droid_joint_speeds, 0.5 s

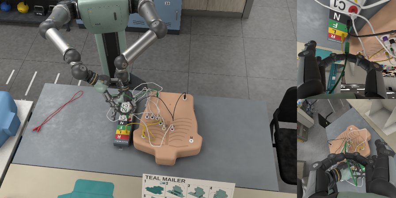R joints 113 14 -112 52 -27 47 -152, 764 50 396, 23 77 -59, 79 -50 -35, 0, tips 0 -12 130, 23 78 145, 0 2 132, -23 78 145. L joints 102 14 -109 78 -63 -16 66, 733 61 156, 56 1 -83, -4 100 -1, 1, tips 0 10 129, 23 -82 144, 0 -9 131, -23 -77 145. Torso joints 680. Base. Camera 1675 82 1571, -59 7 -81, 14 99 -2

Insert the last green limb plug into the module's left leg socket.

[-0.34, -0.38, -0.31, -0.92, 0.28, 0.58, -0.09, 1.00, 0.000, 0.000, 0.000, 0.000, 0.000, 0.000, 0.000, 0.000, 0.000, 0.000, 0.000, 0.000, -0.20, -0.13, -0.07, -0.26, 0.15, -0.07, -0.08, 1.00, 0.000, 0.000, 0.000, 0.000, 0.000, 0.000, 0.000, 0.000, 0.000, 0.000, 0.000, 0.000, 0.000, 0.000, 0.000, 0.000]
